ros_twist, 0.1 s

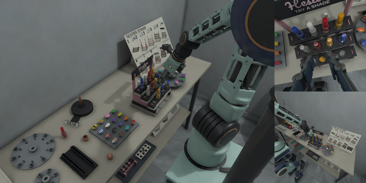R 372 -240 178, 40 2 -91, 5 -100 0, 33. Base. Camera -22 472 796, 46 -60 -65, -79 -61 0

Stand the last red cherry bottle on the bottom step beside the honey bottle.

twist: {linear: {x: 0.111, y: 0.191, z: 0.056}, angular: {x: 0.03, y: 0.25, z: -0.08}}
gripper: {position: 0.034}
cmd_vel: {linear: {x: 0.000, y: 0.000}, angular: {z: 0.00}}
